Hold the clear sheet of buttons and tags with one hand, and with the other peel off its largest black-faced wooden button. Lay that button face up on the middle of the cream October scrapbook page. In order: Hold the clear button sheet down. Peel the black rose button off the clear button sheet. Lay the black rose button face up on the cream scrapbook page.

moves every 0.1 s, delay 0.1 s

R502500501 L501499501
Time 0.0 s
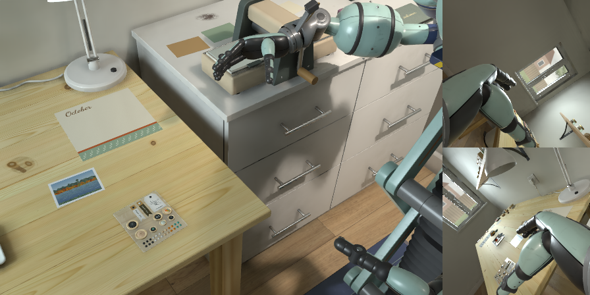C544 R512643454463524410408503539096t515488623i521606624m504606625r487607622e636637485 L531617314409491540540510591096t515512623i521394624m504394625r487393622e660659322

L501499501t507496501i500497499m500499500
Lt537474501i501491496m500491499r500496499
Lt558443487i503475486m500478495r499487495
Lt550418467i505470479m500461483r497472485
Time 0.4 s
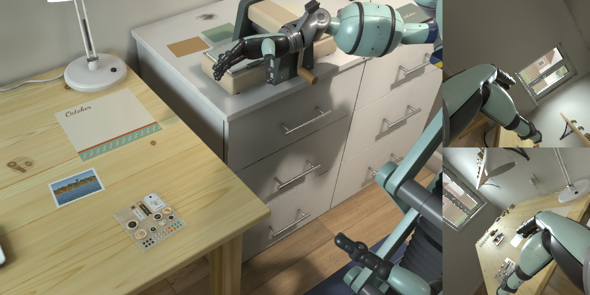C544 R512643454463524410408503539096t515488623i521606624m504606625r487607622e636637486 L531617314409491540540510591095t539499625i522389622m504388625r487391621e660659322

Lt510412453i505470475m500464479r496469480
Lt486438464i503484485r496479484
Lt480468480i501495495m501492492
Lt489490495i499502502m500500499r499498498
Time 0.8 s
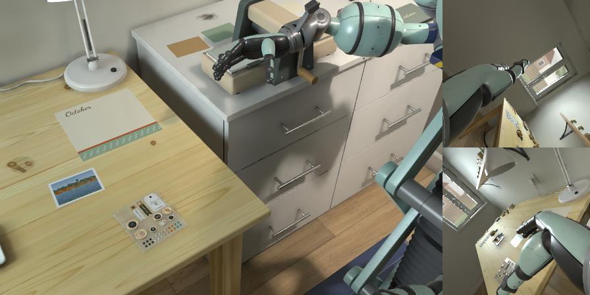C544 R512643454463524410408503539096t515488623i521606624m504606625r487607622e636637486 L531617314409491541540510591035t566404578i527359600m504349604r483359601e660659322

Lt495506505i493527520m499521514r500511509
Lt493521512i490559528m499574519r503553521
Lt483535511i492579520m501600485r506591498
Lt467541501i498567505m503580456r507585458
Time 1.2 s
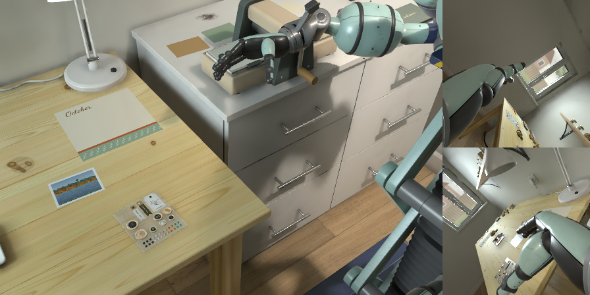C544 R512643454463524410408503539096t515488623i521606624m504606625r487607622e636637486 L531617314409491541540510591000t560412585i518398625m503398625r484392619e660659322

Lt465542498i501534498m502536454r504548450
Lt468542496i500511498m501507478r502512468
Lt470542492i499504499
Lt473541491i499505499m500500498r500500495
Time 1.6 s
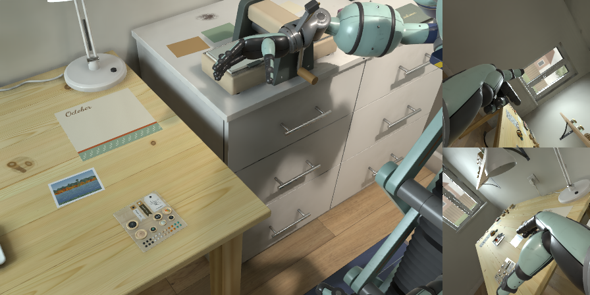C544 R512643454463524410408503539096t515488623i521606624m504606625r487607622e636637486 L531617314409491540540510591000t552413590i515440628m506456576r490460570e660659322

Rm500498500 Lt474540491i498505499
Ri498500500m500481499r500489501 Lt475540491
Ri496500500m500456485r500458494 Lt474542490i498506498
Ri495500500m502445462r502437467 Lt476541490i497505498
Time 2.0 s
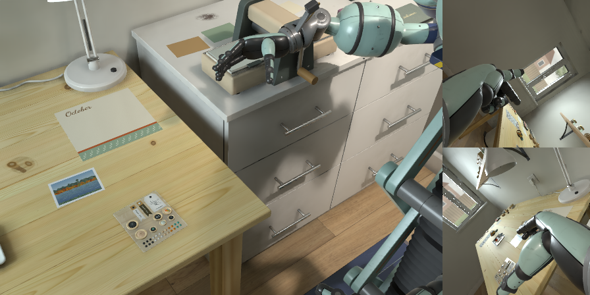C544 R512643454463524410408503539096t515488623i520606624m504594625r487600622e636637486 L531617314409491540540510591000t551413591i515440628m506456575r490460567e660659322

Rm502459456r503449447 Lt486545483i497504499
Ri498500500m502482469r502477457 Li496503499
Rr501496479 Lt496510498
Rm500499493r500499493 Lt498504500i498505498
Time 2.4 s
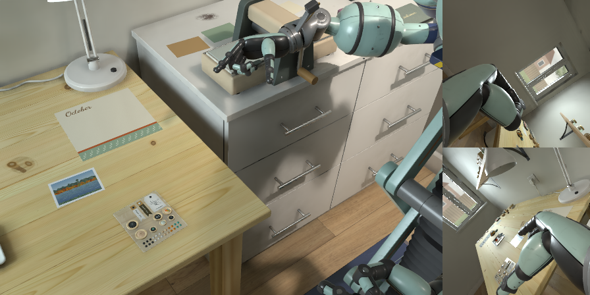C544 R512643454463524410408503539071t515488623i516604624m506544580r490540572e636637486 L531617314409491540540510591000t527454580i516445626m506456575r490460567e660659322

Ri499500500r500500495 Lt498502500i498506498
R499503496t500503501i500496501 L496502505498501499500i499504499
R494508487t500507501i500493501 L489505512495502498500t498500500i499504499
R488512476t500510501i500491501 L480509520493504497500t498500500i499502499
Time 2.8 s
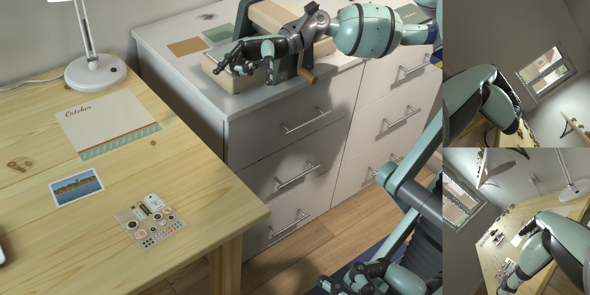C544 R511643452463524410408503539069t515489623i515603625m506544575r490540567e635637485 L529618316409493542541511591000t525456580i517450625m506456575r490460567e659659322

R482515467t500511500i500490500e470516505 L472512528490505496500t497500500
R478515461501500500500t500509499i500490496e462518507 L466513532488506495500i499500500
R477512458504499500500t500509495i500489491e457525496 L464513535487507494500
R476511457508497499500t500511488i500490487e452531485 L464513535487507494500
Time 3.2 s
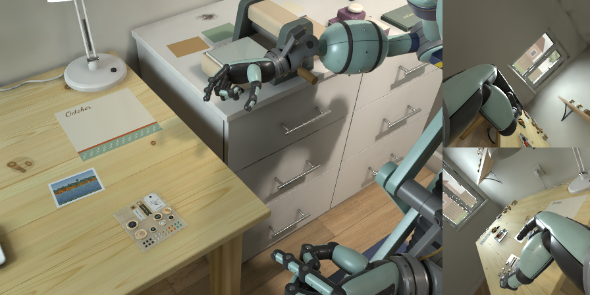C544 R502650436464525410408503538048t515503624i515588623m506543575r490540566e626642488 L516624328413505549549522584000t522456580i517453624m506456575r490460567e649658320

R476511458514495497500t501512484i501491486e446530483 L464512535487507494500
R475511461518494496500t501509487i501491491e441528480 L463512536487507494500
R473508464519494496500t500508493i501491496e438526474 L463512536487507494500
R472504465518494497500t500503497i500497499e434521472 L463513536487507494500t499499500i500501500
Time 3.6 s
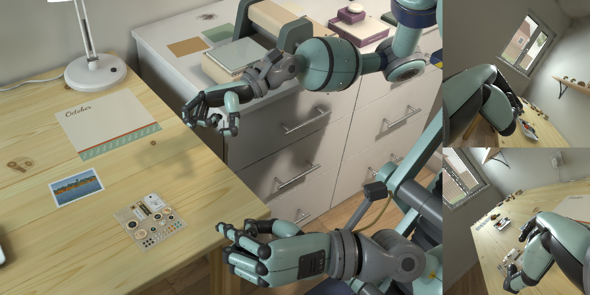C544 R491655417472545415405500531028t517516608i516576608m506543575r490540566e607652484 L500630344420523555559533573000t522456580i517452625m506456575r490460567e632654317

R471502467518494497500t500504499i500496500e431514475 L464513536487507494500
R470500470518494497500t500504500i500498500 L464514536487507494500
R468498473518494496500 L464516536487507494500i500499500
R466496477518494496500t500501500 L465519535487507494500e453470508
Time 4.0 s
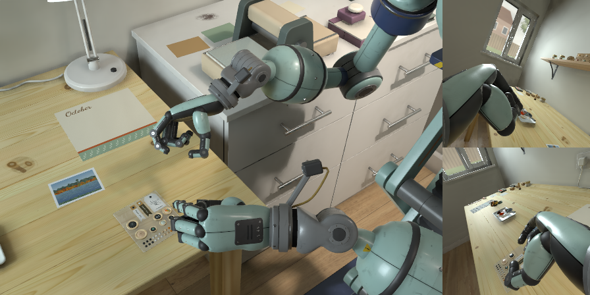C544 R478657403483567428402498521021t516521606i517571608m506543575r490540566e581658475 L484638359428540557570540559000t521456580i517453624m506456575r490460567e614646317

R464494481518494497500t501502499i501496499m500500499r500500499 L466521534487507494500e453466510
R465494487517494497500t501500500i500499500 L469522530488507495500i500501500e455464512
R467495493515495497500t500501500i500498500 L475523526489506495500i500502499e460465514
R473495499512496498500i500502500 L482520519491504496500i500501500e468470514
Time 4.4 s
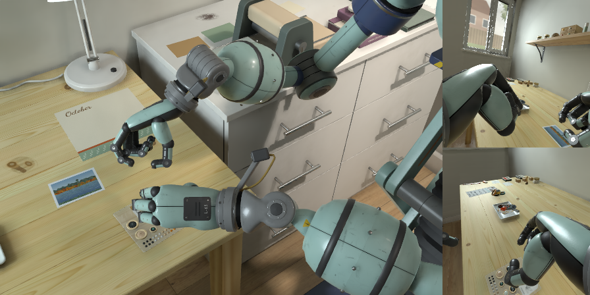C544 R462656396493584447401499512018t517523606i517569607m506543574r490540566e554652468 L469648373438556555578544543000t521456580i517452624m506456575r490460567e596634322

R481496502508497499500i500502500m500500501r500500501 L489516512494503497500i500499500e476477513
R490497502505498499500 L496510506496502498500i500499500e484485510
R497498501 L500503503
hold
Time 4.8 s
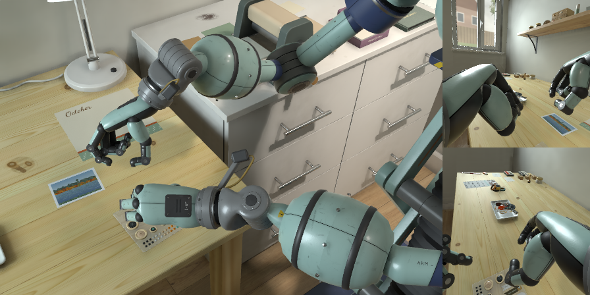C544 R455655396497590457400500507018t517523606i517571607m506543575r490540566e541646466 L464655377442563552582545536000t521456580i518454624m506456575r490460567e587626326

hold
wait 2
L502498500
R502499501 L503498501
L503498501
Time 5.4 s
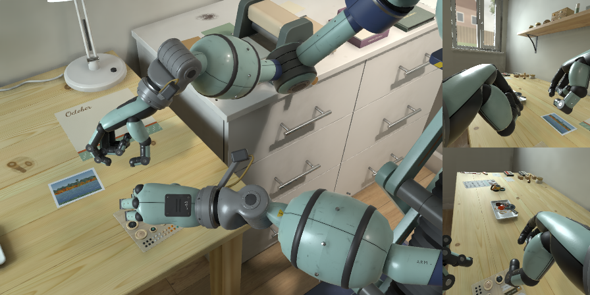C544 R455655396497590456400500507018t517523606i517571607m506543575r490540566e541646466 L464655378442563552582545537000t521456580i518455624m506456575r490460567e587626326

R502499501
hold
hold
hold
R501498501e500505480
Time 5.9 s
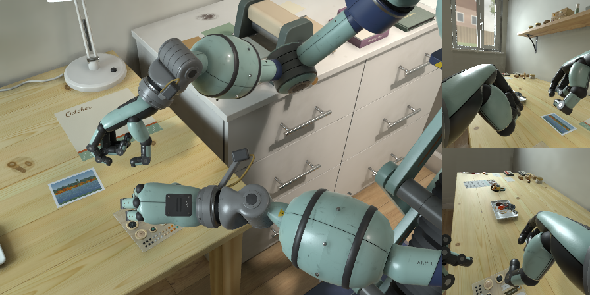C544 R455655396497590456400500507018t517523606i517571607m506543575r490540566e541646466 L465655378442563552582545537000t521456580i518455624m506456575r490460567e587626326

Re504511469
Re505511465
Re505509465
Re504506465
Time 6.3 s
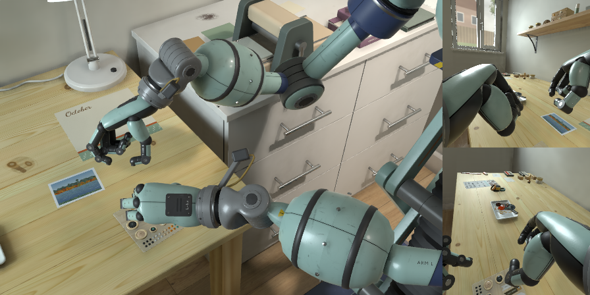C544 R455655397497590456400500507018t517523606i517571607m506543575r490540566e544650457 L465655378442563552582545537000t521456580i518455624m506456575r490460567e587626326

Re503504470
hold
hold
hold
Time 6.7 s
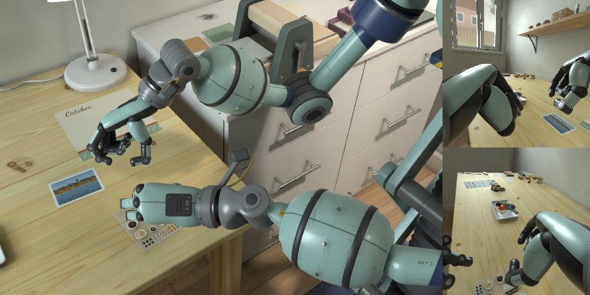C544 R455655396497590456400500507018t517523606i517571607m506543575r490540566e548653448 L465655378442563552582545537000t521456580i518455624m506456575r490460567e587626326

R501501501 L502501501
R501507501e495506493 L502507501e495504505
R501516501e495515493 L502515501e495513504
R501523500e495521494 L502522500e496520505
R501525500e496520495 L502525500e497522508
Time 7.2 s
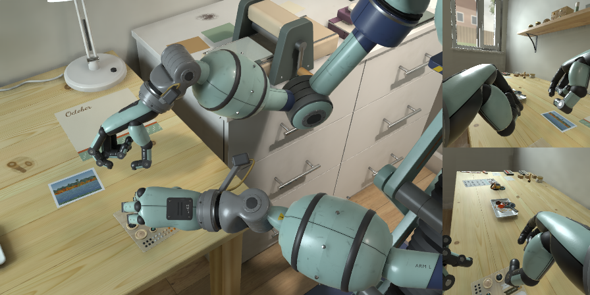C544 R455659397497590456400500507018t517523606i517571607m506543575r490540566e548657447 L465659378442563552582545536000t521456580i518455624m506456575r490460567e587629326

R501524500e497519496 L502524501e497520508
R501520501e495518495 L502519501e496517506
R501518501e495518495 L502517501e495517505
R501517500e494518495 L502518500e496517505
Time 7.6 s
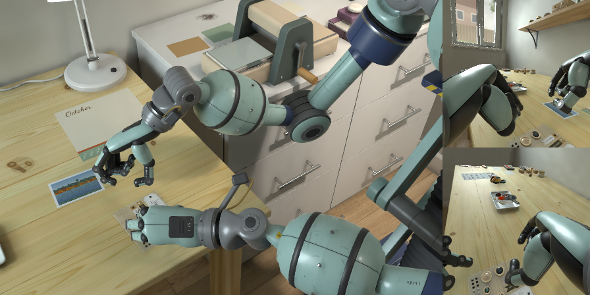C544 R455670397497590457400500507018t517523606i517571607m506543575r490540566e548666448 L465670378442563552582545536000t521456580i518455624m506456575r490460567e587639327

R501518500e495518495 L501519500e496517505
R501518501e495518495 L501517500e495516505
R501514501e493517495 L502512501e495514502
Re493509495 L502505501e495507502
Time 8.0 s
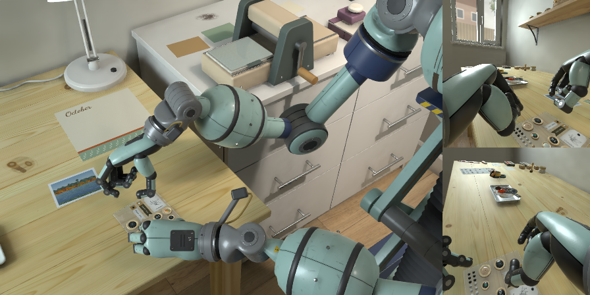C544 R455678396497590456400500507018t517523606i517571607m506543575r490540566e548675447 L465678378442563552582545537000t521456580i518455624m506456575r490460567e587648327

hold
R501498501
hold
hold
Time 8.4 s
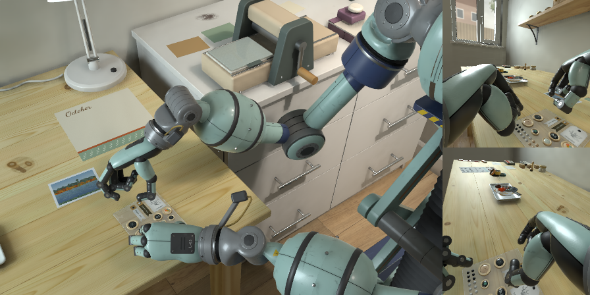C544 R455680396497590456400500507018t517523606i517571607m506543575r490540566e547678447 L465680378442563552582545536000t521456580i518455624m506456575r490460567e587651326

hold
L501503500
L499506500
L498506501
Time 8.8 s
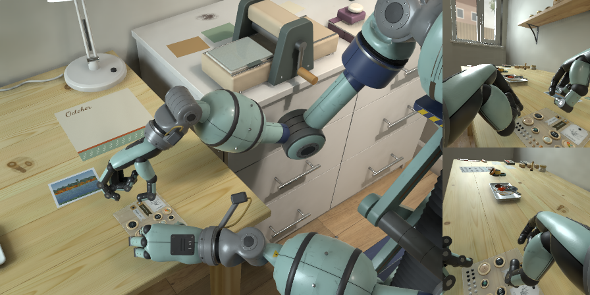C544 R455680397497590456400500507018t517523606i517571607m506543575r490540566e547678447 L465681378442563552582545537000t521456580i518455624m506456575r490460567e587651326

L498506501
L499505501
L501504500
L502503500
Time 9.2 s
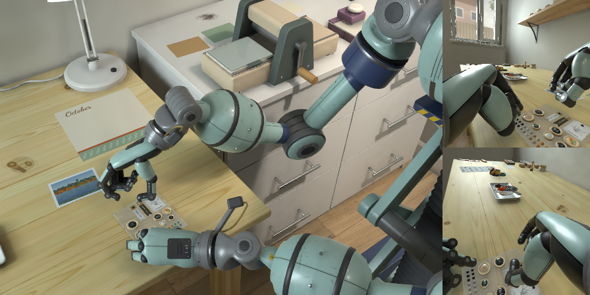C544 R455680397497590456400500507018t517523606i517571607m506543575r490540566e547678447 L463684378442563553582545536000t521456580i518455624m506456575r490460567e586652330

L502502500
hold
L502500500
L502501501
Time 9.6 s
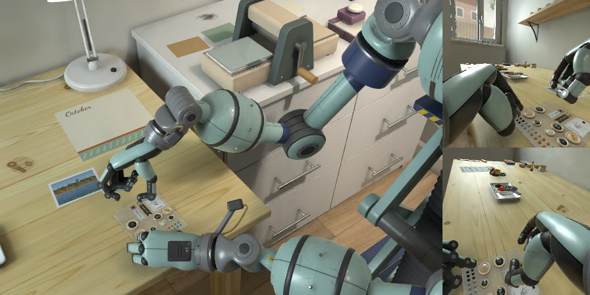C544 R455680397497590456400500507018t517523606i517571607m506543575r490540566e547678447 L463685378442563552582545536000t521456580i518455624m506456575r490460567e587653331

L502501501
hold
L502499500
hold
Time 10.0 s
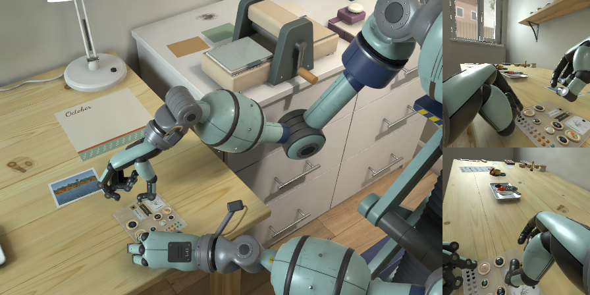C544 R455680397497590456400500507018t517523606i517571607m506543575r490540566e547678447 L463686378442563552582545536000t521456580i518455624m506456575r490460567e587653331

hold
hold
L502499500
L502501500
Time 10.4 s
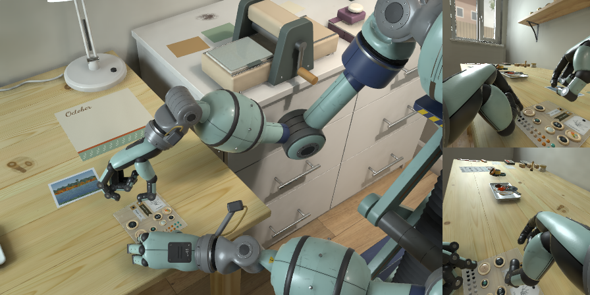C544 R455680397497590456400500507018t517523606i517571607m506543575r490540566e547678447 L463686378442563552582545536000t521456580i518455624m506456575r490460567e587653331

L502501500
L502500501
L502500500
L502501500
